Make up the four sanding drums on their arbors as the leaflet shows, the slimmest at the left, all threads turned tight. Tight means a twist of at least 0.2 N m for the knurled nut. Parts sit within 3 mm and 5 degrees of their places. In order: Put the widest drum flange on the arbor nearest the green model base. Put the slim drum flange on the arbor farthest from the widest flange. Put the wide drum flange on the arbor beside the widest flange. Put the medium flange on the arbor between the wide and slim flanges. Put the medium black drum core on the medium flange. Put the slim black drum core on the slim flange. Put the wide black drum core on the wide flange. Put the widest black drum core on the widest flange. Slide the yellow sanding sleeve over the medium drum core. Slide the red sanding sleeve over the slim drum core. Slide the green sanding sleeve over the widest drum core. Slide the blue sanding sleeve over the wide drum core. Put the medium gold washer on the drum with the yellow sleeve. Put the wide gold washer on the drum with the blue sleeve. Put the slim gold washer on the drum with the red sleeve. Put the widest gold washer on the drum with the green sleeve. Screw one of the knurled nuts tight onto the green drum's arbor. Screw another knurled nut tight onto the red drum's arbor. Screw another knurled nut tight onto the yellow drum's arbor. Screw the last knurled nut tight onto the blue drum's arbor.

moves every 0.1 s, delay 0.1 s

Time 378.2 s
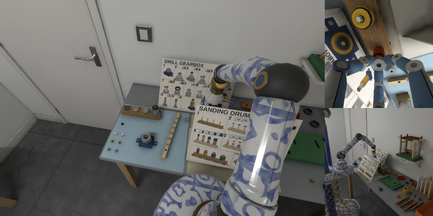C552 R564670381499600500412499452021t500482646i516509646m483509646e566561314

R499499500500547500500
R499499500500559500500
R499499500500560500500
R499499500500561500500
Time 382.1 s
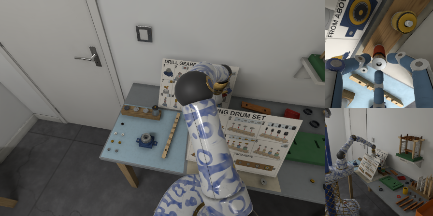C552 R564670381500600500487500401034t500475646i522513646m479512646e522572322

R500500500500475500500
R500499500500453500500
R501499500500441500500
R501499500500439500500
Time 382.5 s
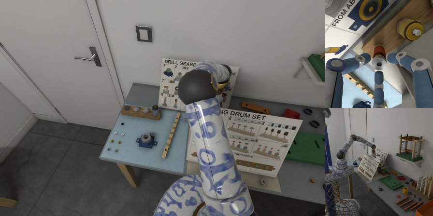C552 R564670381500600500532500405035t500475647i522513646m479513646e526569321

R500500500500439500500
R500500500500439500500
R500499500500440500500
R501499500500439500500
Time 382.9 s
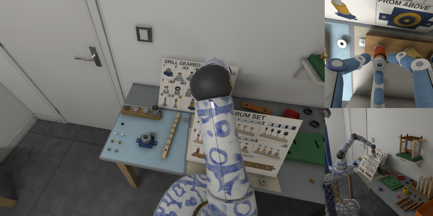C552 R564670381500600500594500465035t500475647i522513646m479513646e534565319

R500499500500439501500e516494497
R500500499500440501500
R500500500500438500500
R501500500500439500500
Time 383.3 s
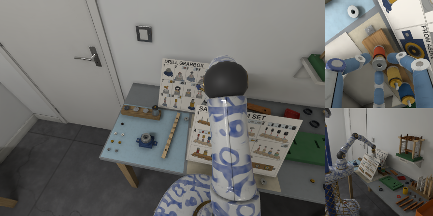C552 R564670381499600500586501551035t500475647i522513646m479513646e541562318

R500500500500439500500
R500499500500440500500
R500499500500440500500
R501500500500439500500
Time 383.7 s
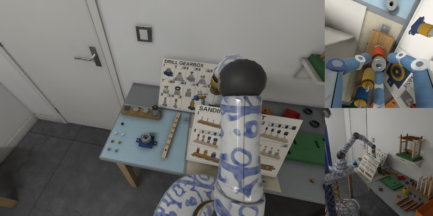C552 R564670381500600500514500599035t500475647i522513646m479513646e548560317

R501500500500440500500
R500500500500440500500
R500499500500440500500
R500500500500440500500
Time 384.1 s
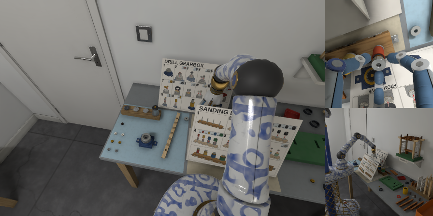C552 R564670381499600500432500573035t500475647i522513646m479513646e556560316

R500500500500439499500
R500500500500439499500e513501498
R500500499500440500500
R500500499500444500500
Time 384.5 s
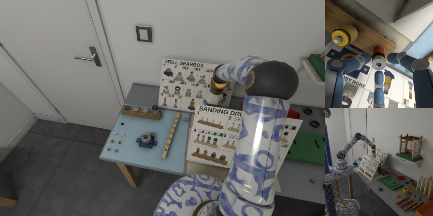C552 R564670381500600500400500493035t500475647i522513646m479513646e563561315

R500500500500464500500
R500500500500487500500
hold
hold
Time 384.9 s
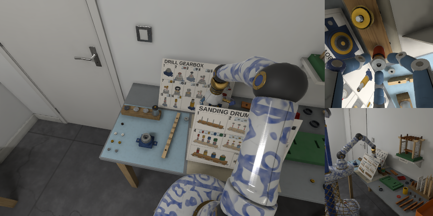C552 R564670381500600500413500452035t500475647i522513646m479513646e565561314

Rt500503500i498499500m502499500
Rt500505500i496498500m504498500
Rt500505500i496498500
Rt500505500i496498500m504498500
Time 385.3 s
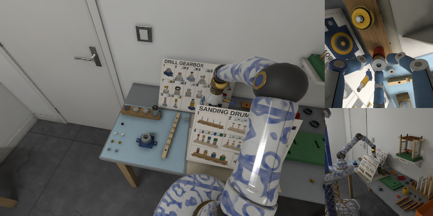C552 R564670381500600500412500452028t500479647i519511646m481511646e565561314

Rt500505500i496498500m504497500
Rt500500499i496498500
Rt500502499i499499499m501499499
Rt500511495i489493494m512493494
Rt500520490i479488486m522487486
Rt500525486i472484481m528484480
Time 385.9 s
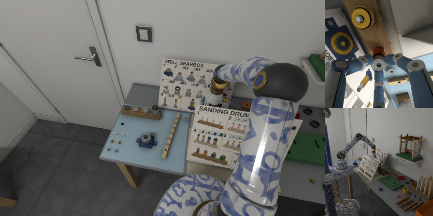C552 R564670381500600500412500452022t500481647i517510646m484510646e565561314

R500499500500504500500t500524487i473484482m527484481
R500499500500525500500
R499499500500547500500i474484482
R499499499500559501500
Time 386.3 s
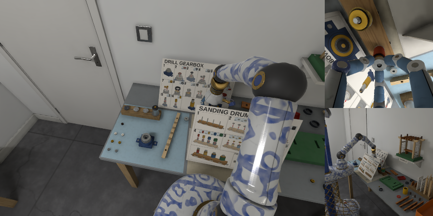C552 R564670381500600500404500474020t500483646i516510646m485510646e563561315

R499499499500561501500
R499499500500561500500
R499499500500560500500
R499499500500561500500
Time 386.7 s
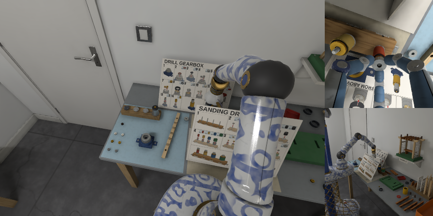C552 R564670381500600500418500558020t500482646i516509646m485510646e556560316

R499499500500561501500
R499499500500561501500e480501503
R499499500500561500500
R499499500500560500500
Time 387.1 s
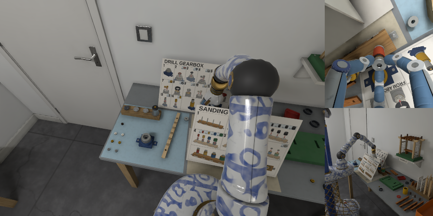C552 R564670381499600500495500600020t500483646i516509646m485510646e548561317

R499499500500560500500
R499499500500561500500
R499499500500561500500
R499499500500560500500
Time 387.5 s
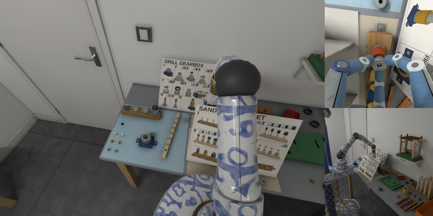C552 R564670381499600500574501567020t500483646i516510646m485510646e541562318

R499499500500561500500
R500499500500561500500
R500499500500560500500t500522488m525482482
R500499500500560500500
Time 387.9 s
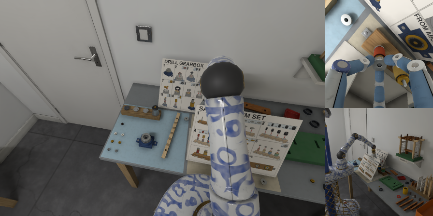C552 R564670381499600500599501485020t500483646i516510646m485510646e534565320

R499499500500561500500e479510503
R499499499500560499500
R499499499500561499500
R499499499500561500500
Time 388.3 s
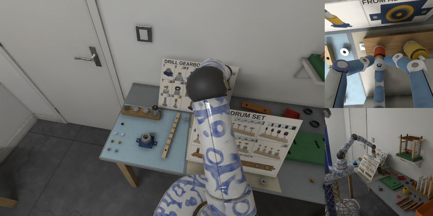C552 R564670381500600500551500414020t500483646i516510646m485510646e526569321

R499499499500556500500
R499499499500536500500
R499499499499515500500
hold
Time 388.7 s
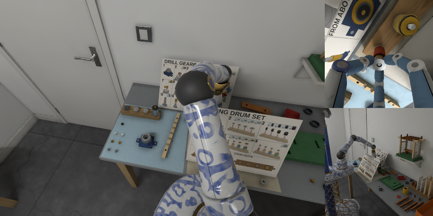C552 R564670381500600501488501401020t500482646i517509646m485509646e522572322

hold
R499499499500499500500t500518491i479488487m519487488
Rt500506498i492496497m507495497
Rt500499500i501500500m499500500
Rt500499500i501500500m499500500
Rt500499499i501501499m498501499
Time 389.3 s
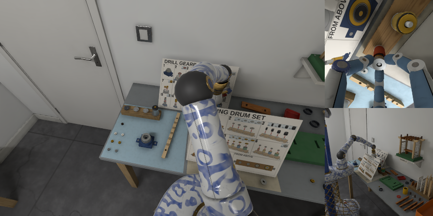C552 R564670381500600500487500401024t500480647i519510647m484510646e522572322

Rt500498499i501501499
Rt500495499i503503499m496502500
Rt500495500i503503500m496502501
Rm496502501
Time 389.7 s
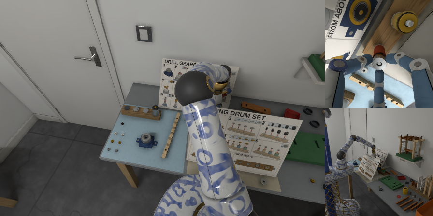C552 R564670381500600500487500401030t500476646i521512646m482511646e522572322

Ri500500501
R500500500500496500500
R500500500500475500500
R501499500500453500500m499500500
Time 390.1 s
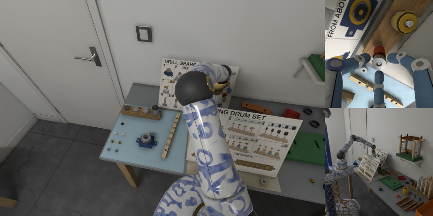C552 R564670381500600500493500400035t500474646i522513647m479513646e523571321

R501499499500442500500
R501499500500439500500
R500500500500439500500e514492497
R500500500500440500500
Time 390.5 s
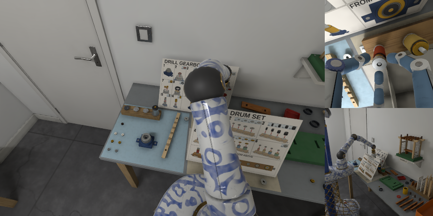C552 R564670381500600500570500429035t500474646i522512647m478513646e530567320

R500500500500440500500
R501499500500440500500
R501499500500439500500
R500500500500439500500
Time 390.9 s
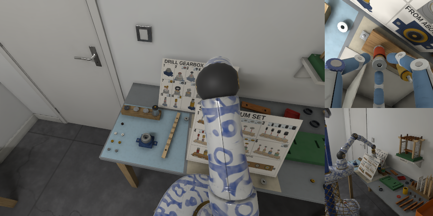C552 R564670381500600500600500509035t500474646i522512647m478513646e537563319

R500500500500439500500
R500499500500439500500
R500499500500440500500
R500500500500440500500
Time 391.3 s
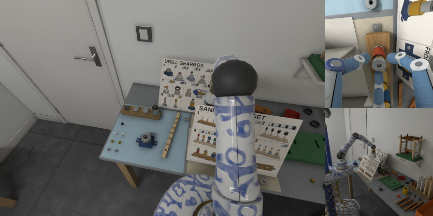C552 R564670381500600500556500583035t500474646i522512647m478513646e545561317

R501500500499439500500
R501500500499439500500
R500500500500439500500e514498498
R500499500500440500500
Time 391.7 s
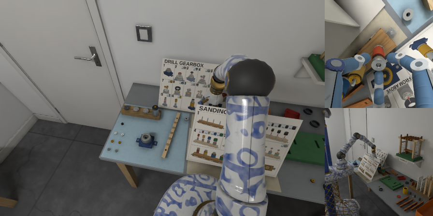C552 R564670381500600500470500595035t500474646i522512647m478513646e552560316

R500499499500439500500
R501500499500440500500
R500500500500440500500
R500500500500443500500
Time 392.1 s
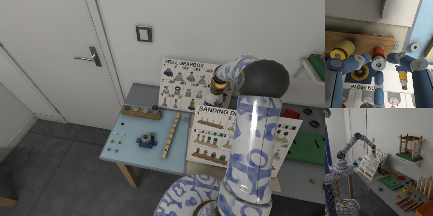C552 R564670381499600500407500537035t500474646i522512647m478513646e559560315

R500500500500464500500
R500500500500486500500
hold
hold
